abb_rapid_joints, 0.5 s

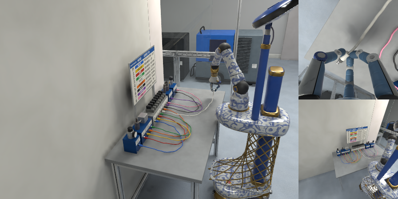R joints 44 36 -16 105 14 41 -80, 308 -385 910, -1 0 -100, 98 21 -1, 7, tips 0 -16 146, 7 8 144, -4 8 142. Torso joints 569. Base. Camera 40 1808 1928, 36 -82 -45, -93 -37 -7
MoveAbsJ [44.2,35.9,-16.5,105.1,14.1,41.1,-80.3], vmax, fine, tool0;
g_MoveTo 7.0;
Set_thumb [0.0,-15.5,145.8];
Set_index [6.8,7.6,143.6];
Set_middle [-4.2,7.7,141.7];
Set_torso [569.5];
Set_base [0.0,0.0,0.0];

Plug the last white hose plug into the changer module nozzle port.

MoveAbsJ [39.6,37.7,-11.2,95.2,8.7,47.8,-86.8], vmax, fine, tool0;
g_MoveTo 7.3;
Set_thumb [0.0,7.5,132.8];
Set_index [-13.2,-7.4,126.6];
Set_middle [10.7,-6.3,128.7];
Set_base [0.0,-0.1,0.0];
